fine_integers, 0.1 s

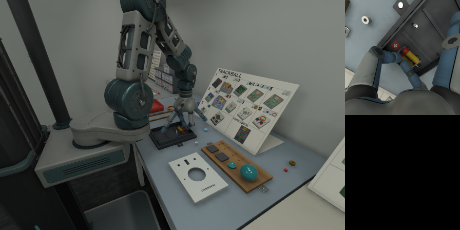R 446 -4 834, 0 -1 -100, -2 100 -1, 1, tips 0 -14 152, 118 0 143, 0 6 149, -118 0 143. Base. Camera 119 -572 1224, 37 81 -45, 90 -43 -2
44614,-438,83428,-269,31407,-221,108,0,-1414,15204,11829,0,14308,0,594,14894,-11827,0,14310,0,0,0

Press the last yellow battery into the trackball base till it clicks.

44574,484,84219,-413,31434,21,1095,0,-2014,15504,12129,0,14008,0,1694,15394,-12127,0,14010,4,0,15
